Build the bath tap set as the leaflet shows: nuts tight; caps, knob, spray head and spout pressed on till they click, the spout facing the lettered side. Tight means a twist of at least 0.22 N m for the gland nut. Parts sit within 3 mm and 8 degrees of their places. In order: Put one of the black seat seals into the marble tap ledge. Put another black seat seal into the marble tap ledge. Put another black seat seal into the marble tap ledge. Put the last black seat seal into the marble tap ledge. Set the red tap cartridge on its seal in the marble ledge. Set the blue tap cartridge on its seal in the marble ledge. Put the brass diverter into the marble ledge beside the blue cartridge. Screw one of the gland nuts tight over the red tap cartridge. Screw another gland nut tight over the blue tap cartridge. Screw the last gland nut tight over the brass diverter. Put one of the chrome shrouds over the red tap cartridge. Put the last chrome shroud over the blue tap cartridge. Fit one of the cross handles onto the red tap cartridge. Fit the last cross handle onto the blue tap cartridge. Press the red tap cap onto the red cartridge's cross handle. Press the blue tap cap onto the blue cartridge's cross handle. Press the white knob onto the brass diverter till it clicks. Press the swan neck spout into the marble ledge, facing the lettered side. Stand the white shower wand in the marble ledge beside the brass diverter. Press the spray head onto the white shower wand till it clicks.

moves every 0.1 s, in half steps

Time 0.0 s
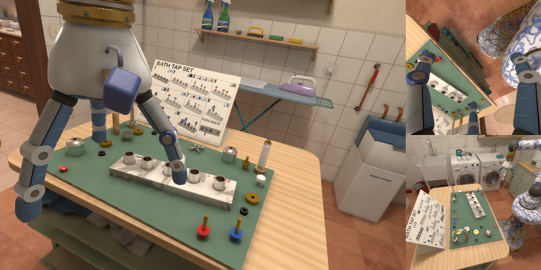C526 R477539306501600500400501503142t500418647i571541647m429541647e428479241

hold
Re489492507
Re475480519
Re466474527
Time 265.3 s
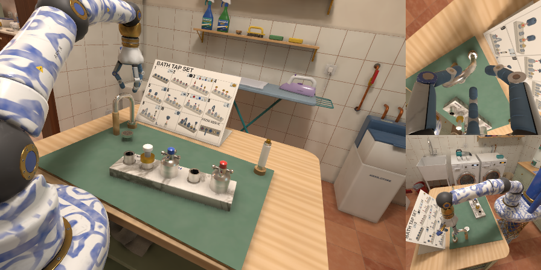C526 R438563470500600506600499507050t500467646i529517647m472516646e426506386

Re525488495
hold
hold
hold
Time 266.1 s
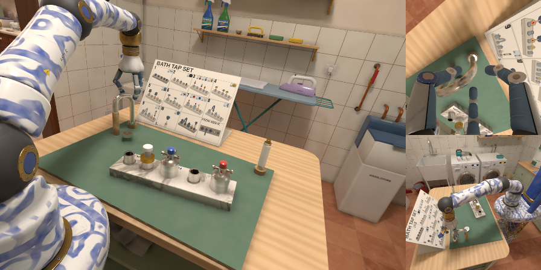C526 R438570471500600506600500507050t500467646i529517647m472516646e428505386

R499566504
R499564504
R499554504
R501544503
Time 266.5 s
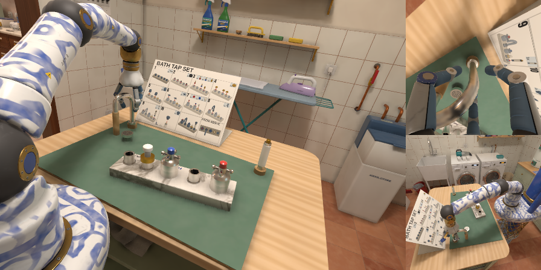C526 R438583471500600506600500508050t500467646i529517647m472516646e427509388

R501524503
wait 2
Rt500502500i498499500m502499500
Rt500504500i496498500m503498500
hold
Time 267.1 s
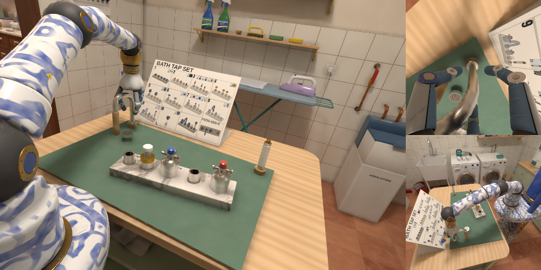C526 R438586472500600506600500508047t500469646i527516647m473515646e427510388

Rt500504500i496497500m503498500
Rt500504500i496497500m503498500
Rt500504500i496497500m503498500
Rt500504500i496498500m503498500
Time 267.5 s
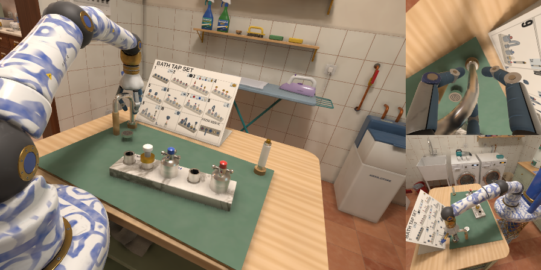C526 R438586472500600506600500508037t500474646i523513647m476513646e427510388

Rt500504500i496498500m503498500
Rt500504500i496498500m503499500
Rt500504500i496498500m503499500
Rt500504500i496498500m503499500
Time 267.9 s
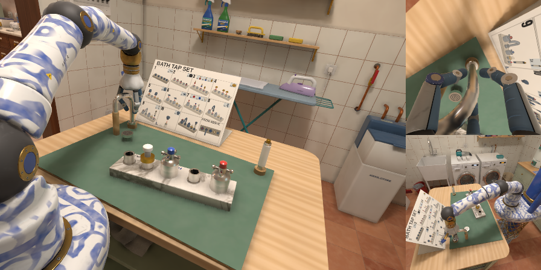C526 R438586472500600506600500508028t500479646i518510647m480512646e427510388

Rt500504500i496498500m503498500
Rt500504500i496497500m503498500
Rt500504500i496497500m503498500
Rt500504500i496497500m503498500
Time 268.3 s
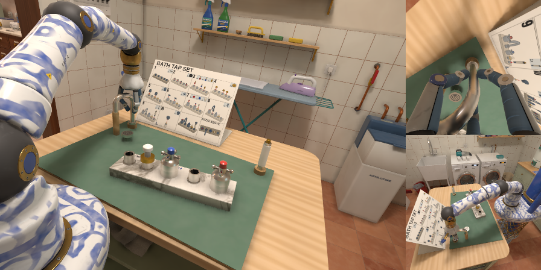C526 R438586472500600506600500508019t500484646i514508647m483510646e427510388

Rt500502501i495498500m503498501
Rt500499500i499500499m501499500
Rt500506497i492496495m507496496
Rt500512493i485491490m514492491
Rt500517491i479488486m519489488
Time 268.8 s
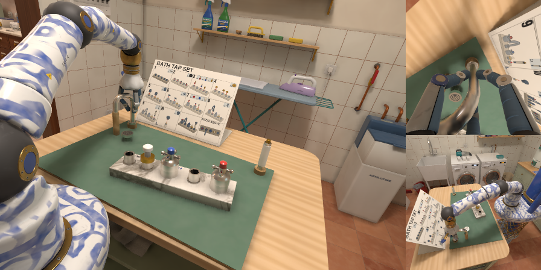C526 R438586472500600506600500508014t500485646i512507646m485508646e427510388

Rt500511495i486492492m512493493
hold
hold
R500492500t500516492i480488487m519489488
R500484500t500519489i476486483m523487485
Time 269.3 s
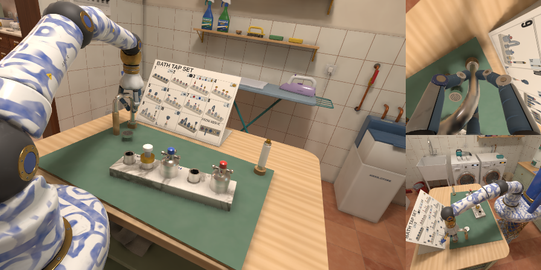C526 R438586472500600506600500508014t500486646i511506646m485508646e427510388

R501468498m524487484
R504452493501494498500t500519489
R520440471501474498500t500520488i475485481m525486482
R540440442499450497500t500523486i472484478m528484479
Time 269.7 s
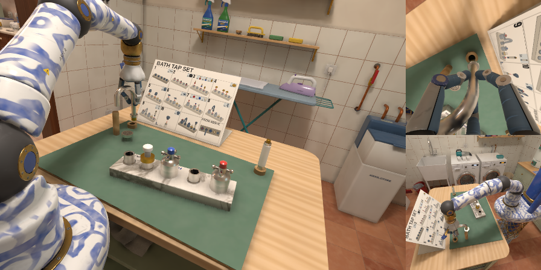C526 R441576468500600507598498520013t500486646i511506646m485508645e428504385

R561452417497430497500t500525484i470482475m531482476
R569468405496416494500t500526483i468481473m532482474
R569480405494408494500
R565484410494404494500i469482473
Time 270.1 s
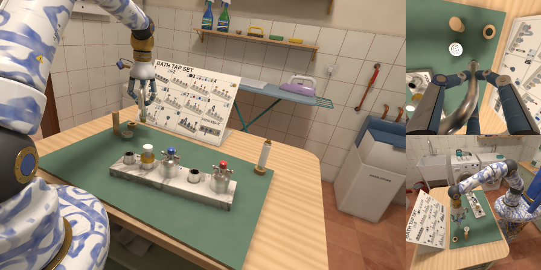C526 R453570452501600506575496566012t500486645i510506645m486508645e434487372

R562486415493404496500
R559486416495404496500
R558486420494402498500
R557486422492404498500
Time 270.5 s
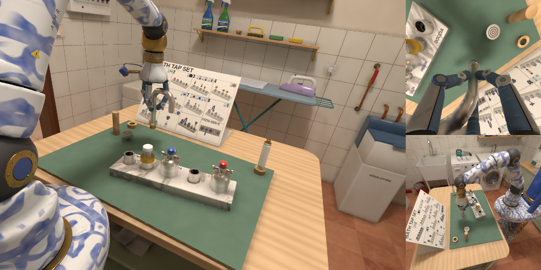C526 R467567433500600503506497600012t500486645i510506645m486508645e442477359

R557486424492404498500
R555486423494404498500
R555486423494404498500
R557488422494404500500
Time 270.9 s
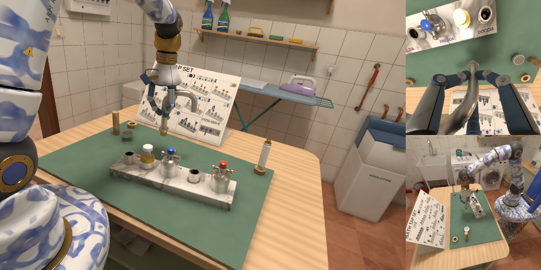C526 R479564417501600500441501581012t500486645i510506645m486508645e447472349

R558486420494406500500
R561486417496406501500
R565484410496404501500
R568484407495406503500
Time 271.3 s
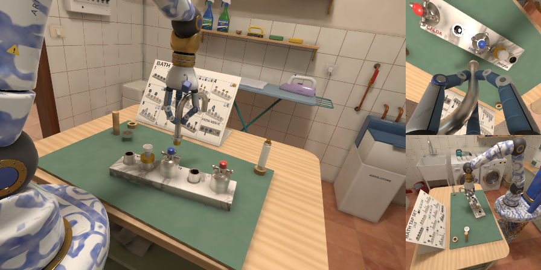C526 R492562399501600498403502525012t500487645i510506645m486508645e450468338

R567486406495416503500
R563492411496428501500
R550504430496448501500
R535514452497468501500
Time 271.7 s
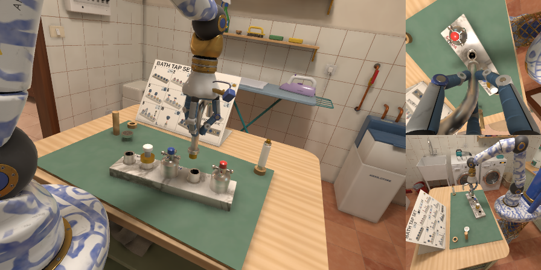C526 R504561382501600495402500480012t500487645i510506645m486508645e452466331

R518512478498486499500
hold
R498498499
hold
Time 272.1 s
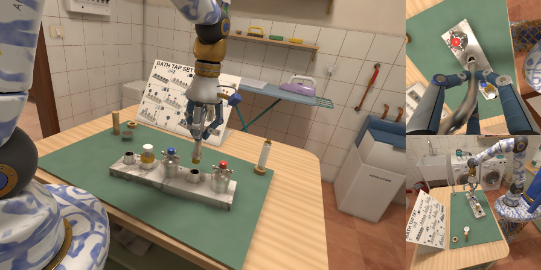C526 R506563381502600495403500476012t500487645i510506645m486508645e452466331

R500502500i469482474m532481473
R502516501504500499500
R504530501508502501500
R502536501508502502500
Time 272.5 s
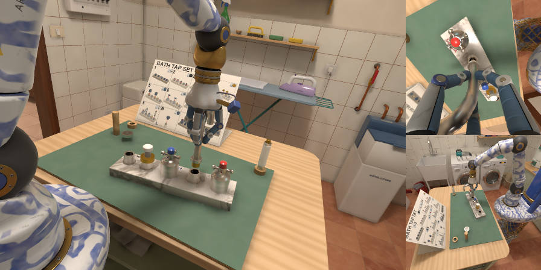C526 R506566381501600497403501477012t500486645i510506645m486508645e453467331

R501532503506502502500
R499526502
R500520500
R501518498
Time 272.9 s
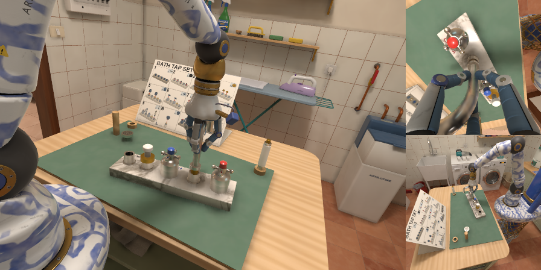C526 R506573381500600499403500477012t500486645i510506645m486508645e455467333

R501518498
R500518500
R500516500
R500516500
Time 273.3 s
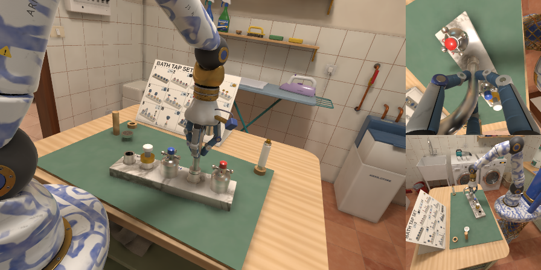C526 R506575381501600500403501477012t500487645i510506645m486508645e456468334

R500522500
R500522500i468482473m532482475
hold
R500514500
R500506500
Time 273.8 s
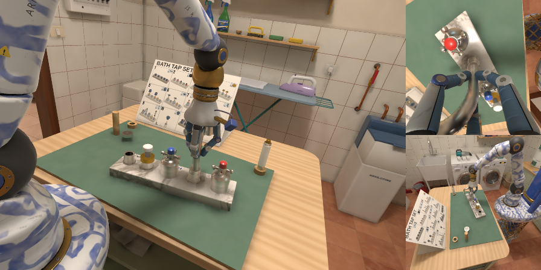C526 R506576381501600500403501477012t500487645i510506645m486508645e456468334

R500500500
R500494500
hold
hold
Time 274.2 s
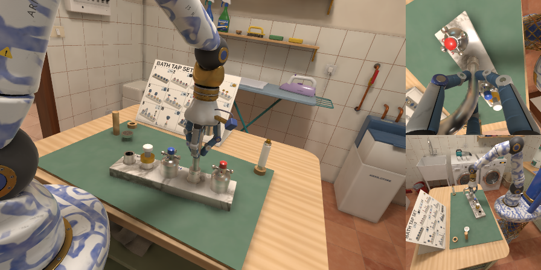C526 R506575381500600500403500477012t500487645i510506645m485508645e456468334

Rt500520488i475485481m526485482
Rt500507497i490495495m510495496
Rt500499500i500500501m499500500
Rt500499500i501501500
Rt500499499i501501499m499501499
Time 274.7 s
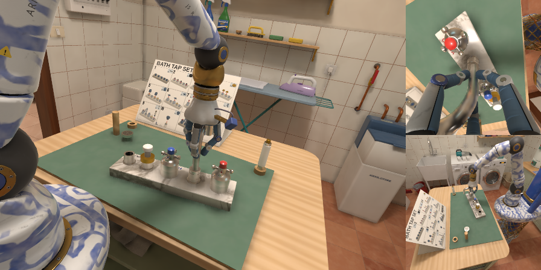C526 R506575381500600500403500477017t500484646i512507647m483509646e456468334

Rt500499499i501501499m499501499
Rt500494500i506503500m496503500
Rt500487501i513508500m490506501
hold
Rm495503501
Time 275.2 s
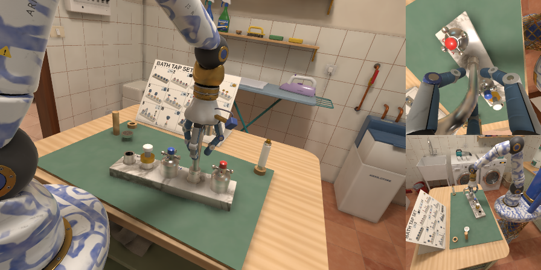C526 R506575381501600500403500477038t500473646i522513646m476514646e456468334

Rt500497500
Ri501500501
Ri501500501
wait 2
R500476500
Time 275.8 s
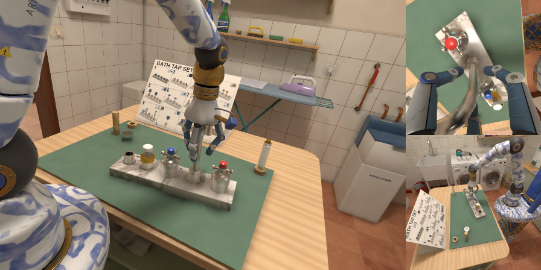C526 R506575381500600500403500477044t500470646i526515647m474515647e456468334

R500448500
R498416499
R504400501t500499501m499501500
R523402512500508500500
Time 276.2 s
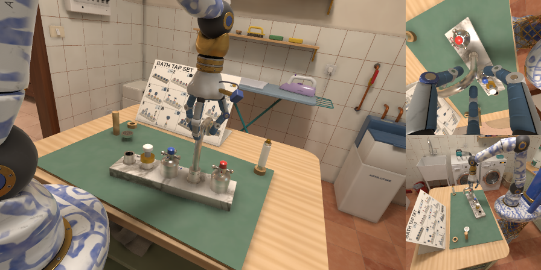C526 R506559381501600500403501478044t500470646i526515647m474515647e451466329

R551422525500516500500t500499500
R581466543501530498500
R604510555501540498500
R614536558503548497500
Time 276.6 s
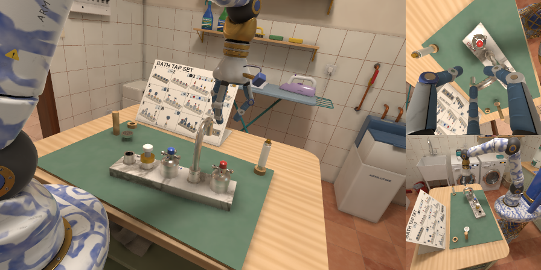C526 R524552391502600500400502501046t500469647i526515647m473516647e460470336

R615542559504552495500
R614542556504554495500
R612544558506552496500
R608546554506548496500
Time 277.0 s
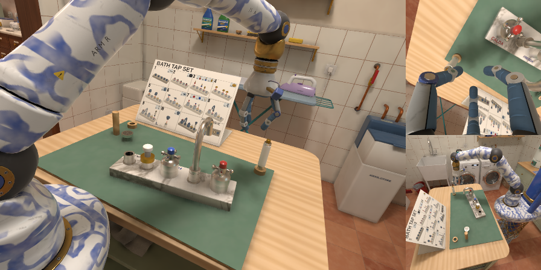C526 R544559401504600501406503533046t500469647i526515647m473516647e477485351

R598546549506538496500
R574546537504526495500
R551542525503516497500
R525526513
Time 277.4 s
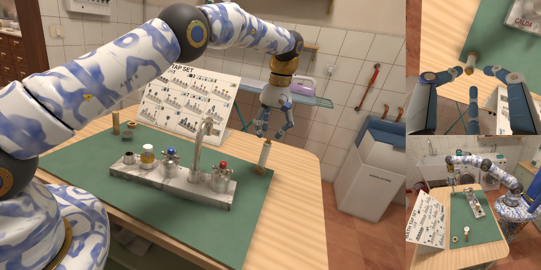C526 R560568409506600502415504552046t500469647i526515647m473516647e490504360

hold
hold
hold
R503492499502514501500
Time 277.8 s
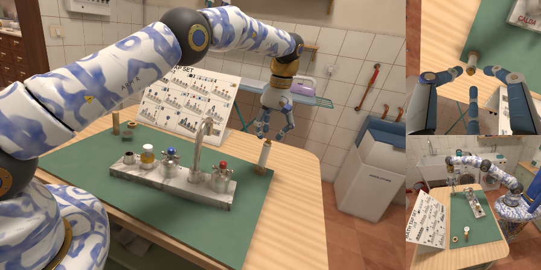C526 R561569410506600503415504553046t500469647i526515647m473516647e491506360

R505486497504526501500
R505496497506526502500
R503512499504520501500
hold
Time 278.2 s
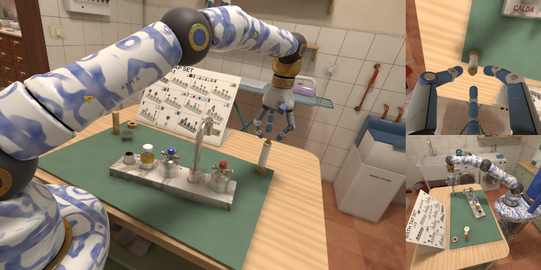C526 R562569410506600505426501567046t500469647i526515647m473516647e492506359

R500504500
hold
hold
R500500500
hold
hold
R498500499
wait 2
